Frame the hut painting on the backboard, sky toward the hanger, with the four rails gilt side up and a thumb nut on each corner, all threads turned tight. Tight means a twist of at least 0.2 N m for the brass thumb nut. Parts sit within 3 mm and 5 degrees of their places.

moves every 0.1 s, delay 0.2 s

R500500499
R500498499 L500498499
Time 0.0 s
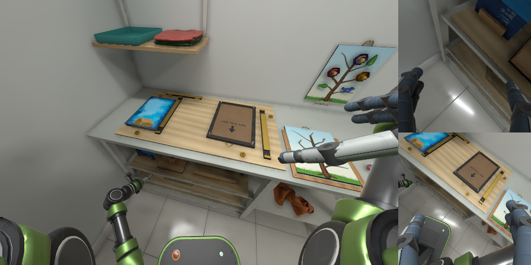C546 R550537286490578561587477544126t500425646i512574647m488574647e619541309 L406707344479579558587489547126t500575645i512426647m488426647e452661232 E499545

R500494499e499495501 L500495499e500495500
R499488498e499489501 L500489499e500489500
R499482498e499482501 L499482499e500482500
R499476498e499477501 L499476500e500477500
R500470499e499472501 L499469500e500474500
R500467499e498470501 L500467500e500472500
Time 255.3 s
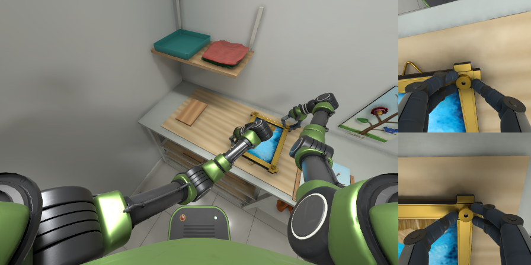C555 R645672381503600498584496446019t500482645i512518647m488518646e604618304 L556672343502600496439504579020t500519645i512482646m488481646e496634281 E500555

R499498500501580500500i500493498m500493498 L500498500501580500500t500489496i500507498m500507498
R499498501502577500500t500507498i500494498m500494498 L500498500501578499500t500492497i500505498m500505498
R499497501502558499500t500502499i500498499m500498499 L500498500502558499500t500497499i500502499m500502499
R499497501502531499500t500499500i500501500m500501500 L500498501502531498500t500501500i500499500m500499500
R499497500501492499500t500498500i500502500m500502500 L499497500501492499500t500503500i500498500m500498500
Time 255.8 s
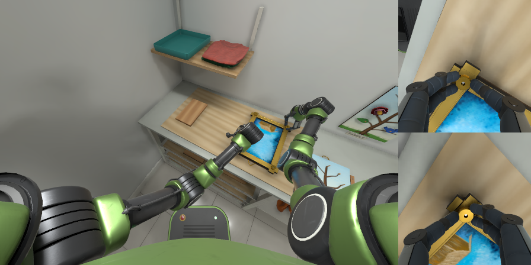C555 R645673382500600495503495400017t500483644i512517646m488517646e595631297 L556672343497600495531506595017t500517645i512483646m488482646e487642277 E500555

R499496499500458499500t500497500i500503500m500503500 L498496500500458499500t500504500i500497500m500497500
R499496498500434500500t500496500i500504500m500504500 L498497499500435500500t500504500i500497500m500496500
R499497498500423500500i500503500m500503500 L499498499501423500500t500504500i500497500m500498500
R498499498501419501500 L499499499501419500500i500497500m500498500
R498500498501422501500t500498500i500502500m500501500 L498500499502422501500t500502500
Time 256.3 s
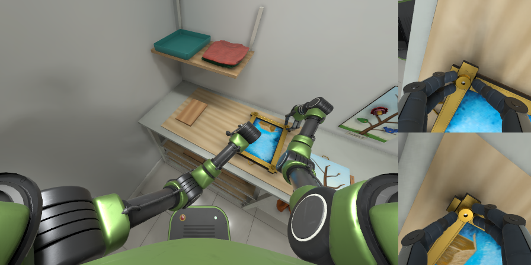C555 R645672382502600495529495404025t500479645i512521646m488521646e599627300 L556672343499600495505505600026t500522645i512479646m488478646e491639278 E500555

R497499499502442502500m500501500 L498500499502442501500t500502501m500498501
R496498499501466502500 L498499500501466501500
R497497499501485501500t500499500m500501500
Rt500499501 L499499499500495500500i500499501
Rt500499501
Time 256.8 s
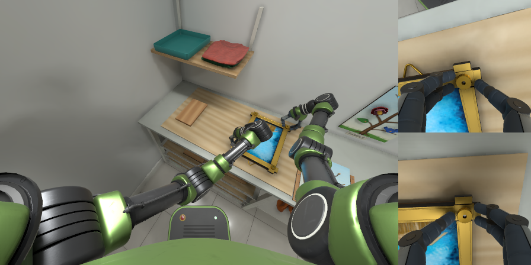C556 R645672381503600498589497455030t500476645i512523646m488523646e605614306 L556672343502600497431504572031t500525646i512477646m488476647e498632282 E500555

hold
hold
R498498498500501500500t500504500i500496500m500497500 L499498499t500495500i500505500m500505500
Rt500511500i500490500m500490500 L499497498500501500500t500491500i500508500m500508500
R498497498500502500500t500506498i500496499m500496499 L498497498500502500500t500493498i500506498m500506498
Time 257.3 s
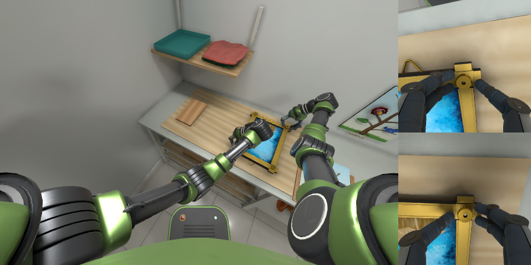C555 R645672381503600499591497458030t500476646i512523646m488523646e605614306 L556672343502600497429504570030t500524646i512477647m488477647e498632282 E500555

R498498499500502500500t500502500i500498500m500498500 Lt500485494i500512496m500512496
R499498499t500502499i500499500m500499500 L499499499500502500500t500479490i500517494m500517494
Rt500511497i500491498m500492498 Lt500479490i500516494m500517494
Rt500519492i500485495m500485495 Lt500484493i500513495m500513495
R499499499500503500500t500523489i500482492m500483493 L499502499500502500500t500487494m500512495
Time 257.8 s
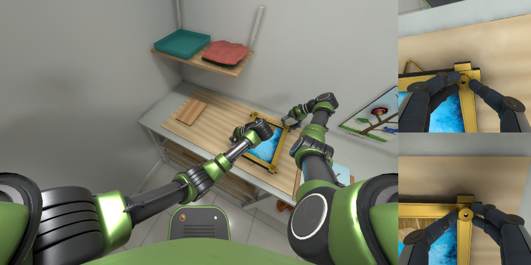C555 R645672381503600499590497456018t500482645i512518647m488517646e605614306 L556671343502600497431504572008t500512642i512486645m488486645e498632282 E500555

R499502499500513500500i500483493 L499504499500513500500t500486494i500513495m500513495
R499507498500526500500t500515493i500487495m500486495 L499507499500526500500t500485493i500514494m500514494
R499508498500537500500t500516493i500486494m500485494 L499508499500538500500
R499508499500542500500 L500508499500542500500
R499508499500533500500 L499508499500533500500
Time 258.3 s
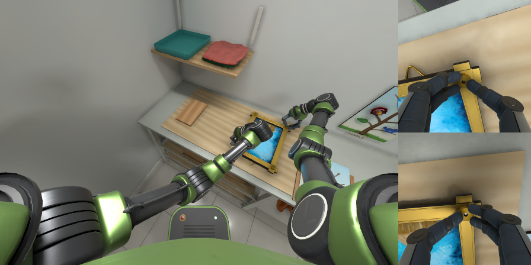C555 R645671382503600499579497439008t500489642i512514645m488515645e604618305 L556671344502600497447504585008t500512642i512486645m488486645e497634281 E500555

hold
hold
hold
hold
hold
